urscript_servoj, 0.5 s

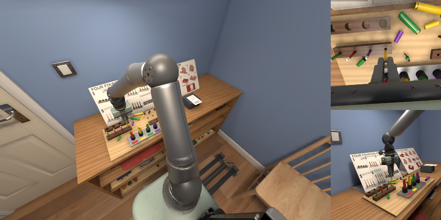R joints 16 30 32 105 -20 51 26, 534 81 116, 0 0 -100, 0 -100 0, 7. Torso joints 476. Base. Camera 1 107 689, 59 -37 -72, -53 -85 0
servoj([0.2761, 0.5293, 0.5640, 1.8240, -0.3523, 0.8880, 0.4487])
rq_move(240)
set_torso([0.476])
set_base([0.000, 0.000, 0.0000])

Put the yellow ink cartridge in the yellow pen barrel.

servoj([0.4300, 0.2797, 0.6264, 1.9730, -0.1977, 0.9496, 0.2919])
rq_move(238)
